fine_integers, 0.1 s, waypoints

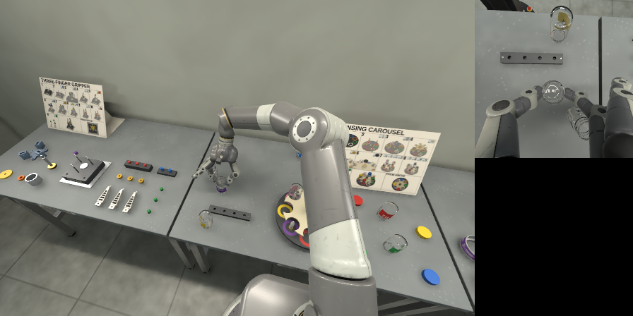R 516 380 112, -38 5 -92, 2 100 4, 36, tips 0 -31 176, 30 111 168, 0 28 178, -30 112 167. Base. Camera 16 176 854, 64 17 -75, 25 -97 0
51629,37951,11248,-179,-27507,-646,3567,0,-3143,17591,3034,11098,16828,0,2754,17794,-3034,11234,16675,0,0,0

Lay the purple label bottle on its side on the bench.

56492,32335,12830,-6659,-30369,-1640,2138,0,-2306,17391,3034,10798,17028,0,1592,17472,-3034,9933,17484,-3,-2,7
